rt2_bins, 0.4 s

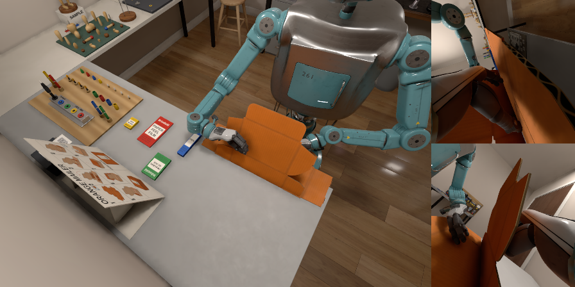R 485 -163 98, 7 76 -64, 9 64 77, 10, tips 14 35 124, 21 59 125, 4 59 126. L 428 -13 14, 88 -15 -46, 14 99 -7, 96, tips 14 10 122, 22 -104 125, 4 -106 125. Base. Camera 930 -13 853, -47 -29 -83, -46 89 -5

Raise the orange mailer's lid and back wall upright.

0 108 142 103 86 115 127 231 128 128 128 128 128 128 128 128 128 128 128 128 128 128 128 32 128 128 128 127 131 128 128 128 128 128 128 128
